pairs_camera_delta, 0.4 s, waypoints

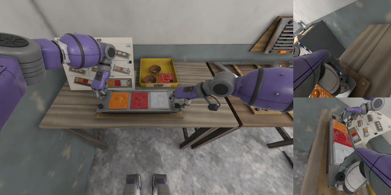R 158 39 534, 0 58 81, -89 -37 26, 19, tips 16 29 123, 24 63 125, 6 63 124, -10 43 55. L -238 -24 580, 1 58 81, 39 -75 54, 18, tips 15 -30 124, 23 -63 125, 5 -64 125, -10 -43 56. Base. Head 0 54. Camera 514, 0 -58 -81

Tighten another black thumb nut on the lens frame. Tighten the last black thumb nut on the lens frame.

R: position x=-1 y=+0 z=-1 rotation rx=+0.1 ry=-3.6 rz=-5.0 grip=+5 thumb thumb_x=+0 thumb_y=-3 thumb_z=+0 index index_x=+0 index_y=+2 index_z=+0 middle middle_x=+0 middle_y=+3 middle_z=+0 ring ring_x=+0 ring_y=+0 ring_z=+0 | L: position x=+0 y=+1 z=-1 rotation rx=+0.0 ry=-3.8 rz=-4.7 grip=+4 thumb thumb_x=+0 thumb_y=+2 thumb_z=+0 index index_x=+0 index_y=-3 index_z=+0 middle middle_x=+0 middle_y=-3 middle_z=+0 ring ring_x=+0 ring_y=+0 ring_z=+0 | base forward=+0 left=+0 turn_left=+0.0 | head pan=+0.0 tilt=-0.2
